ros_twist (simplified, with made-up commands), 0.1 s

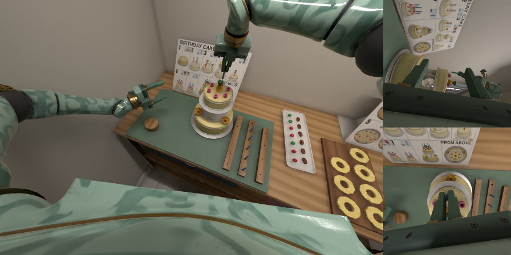R 606 -66 306, 26 1 -97, -1 -100 -1, 6. L 569 206 195, 63 -78 1, 0 1 100, 72. Base. Camera 112 9 613, 53 7 -84, 12 -99 0

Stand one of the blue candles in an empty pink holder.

right_twist: {linear: {x: -0.076, y: 0.111, z: -0.004}, angular: {x: 0.00, y: 0.00, z: 0.00}}
right_gripper: {position: 0.007}
left_twist: {linear: {x: 0.000, y: 0.000, z: 0.000}, angular: {x: 0.00, y: 0.00, z: 0.00}}
left_gripper: {position: 0.072}
cmd_vel: {linear: {x: 0.000, y: 0.000}, angular: {z: 0.00}}
